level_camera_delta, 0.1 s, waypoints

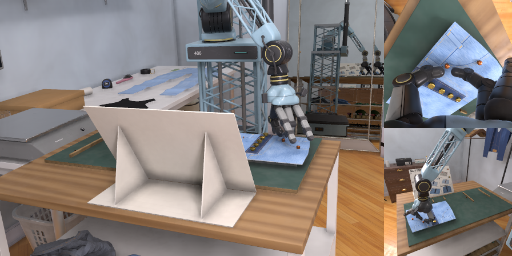R 276 468 1382, 3 99 -12, 28 -13 -95, 13, tips 0 -19 158, 30 124 157, 0 17 160, -30 124 157. Base. Camera 520, -2 29 96, 100 7 0

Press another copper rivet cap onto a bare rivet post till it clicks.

R480480500500500500501t500500500i500500500m500500501r500500500 B500500500
